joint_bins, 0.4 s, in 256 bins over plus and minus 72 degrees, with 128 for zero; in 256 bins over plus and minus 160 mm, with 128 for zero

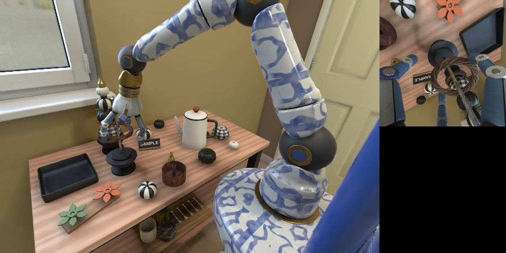R joints -8 27 28 98 -18 44 14, 516 260 929, 21 12 -97, 84 48 24, 115, tips 0 -63 148, 59 31 147, -59 32 147. Torso joints 467. Base. Camera -49 442 1258, 68 -56 -47, -62 -78 4

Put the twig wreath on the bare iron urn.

123 138 121 134 121 112 134 179 128 128 128 128 128 128 128 128 128 128 128 128 128
